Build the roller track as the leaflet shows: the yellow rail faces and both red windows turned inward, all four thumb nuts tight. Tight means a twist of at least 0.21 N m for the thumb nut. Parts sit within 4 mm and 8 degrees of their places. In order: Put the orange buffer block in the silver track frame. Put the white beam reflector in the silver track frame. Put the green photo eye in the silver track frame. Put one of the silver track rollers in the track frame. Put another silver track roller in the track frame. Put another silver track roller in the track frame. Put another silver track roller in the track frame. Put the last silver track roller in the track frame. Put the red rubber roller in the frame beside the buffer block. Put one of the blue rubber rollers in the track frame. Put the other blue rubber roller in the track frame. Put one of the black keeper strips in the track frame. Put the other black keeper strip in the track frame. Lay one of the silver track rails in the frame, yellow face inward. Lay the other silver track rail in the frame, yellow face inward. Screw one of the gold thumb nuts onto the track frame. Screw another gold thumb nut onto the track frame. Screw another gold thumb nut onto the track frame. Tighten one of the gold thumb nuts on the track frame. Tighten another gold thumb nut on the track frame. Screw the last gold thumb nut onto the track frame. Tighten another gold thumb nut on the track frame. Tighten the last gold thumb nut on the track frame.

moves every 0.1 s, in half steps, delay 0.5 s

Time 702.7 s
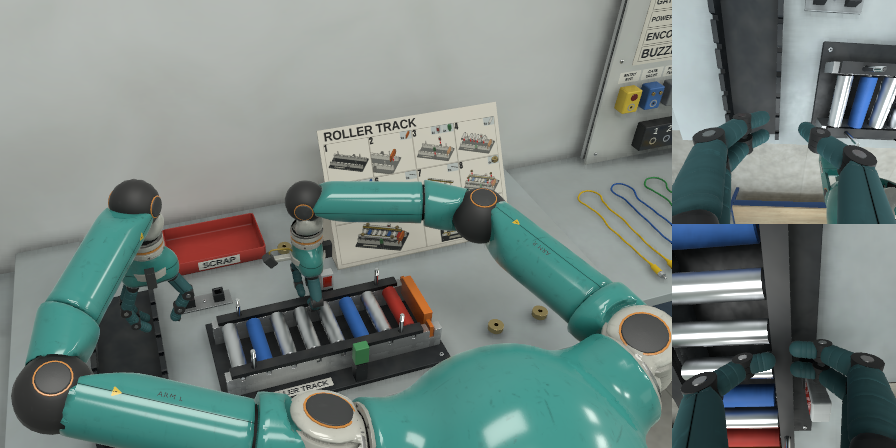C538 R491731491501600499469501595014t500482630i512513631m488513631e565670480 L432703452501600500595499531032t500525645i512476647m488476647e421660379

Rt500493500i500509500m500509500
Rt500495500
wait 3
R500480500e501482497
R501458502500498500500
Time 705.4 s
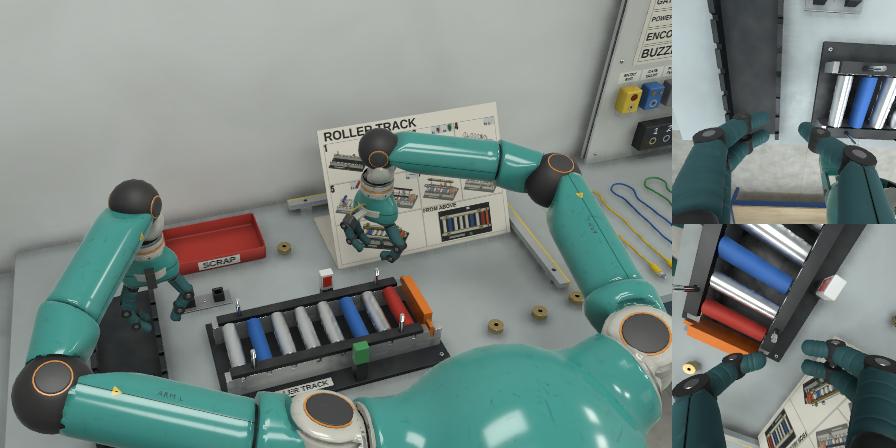C538 R522712504500600500423500564047t500468637i512532639m488532638e596660491 L432703452501600500595499531032t500525645i512476647m488476647e421660379

Rm500502500
R505502502t500504499i500495500m500495500
R523504511500498500500t500512500i500488500m500487500
R546508519500496500500t500512500i500488500m500488500
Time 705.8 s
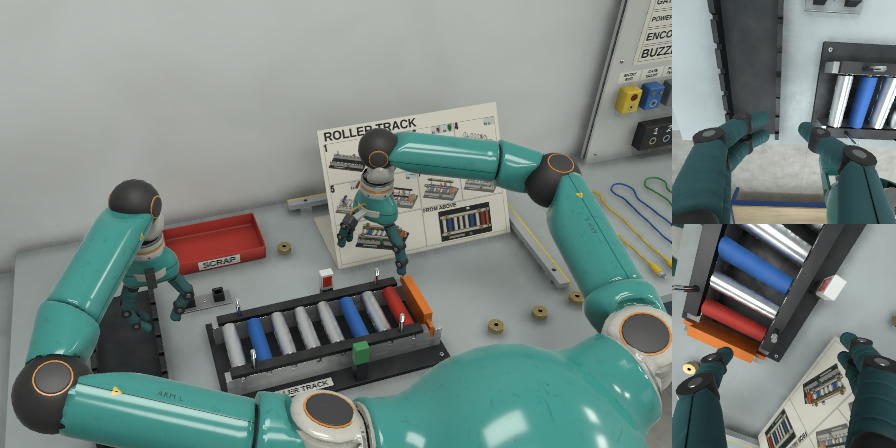C538 R522712504500600500423500564125t500429647i512572647m488572647e596660491 L432703452501600500595499531032t500525645i512476647m488476647e421660379

R577514533500488500500t500510500i500489500m500489500
R599520542500476500500t500507500i500489500m500488500e591512509
R609522547500468500500t500505500i500488500m500488500e597510502 Le501500502
R612520548500462500500t500505500i500489500m500489500e595514496
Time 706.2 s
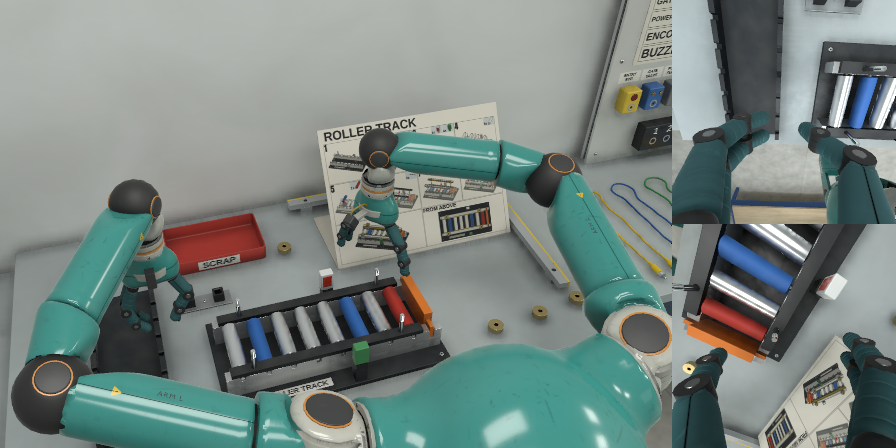C538 R524712505500600500423500563118t500431646i512567647m488567647e598660492 L431703452501600500595499531032t500525645i512476647m488476647e421660379

R613518550500460500500t500506500i500488500m500488500e592510489
R614526549499460498500t500508500i500488500m500488500
R612522548499460498500t500509500i500488500m500488500
R612522548500458500500t500509500i500488500m500488500
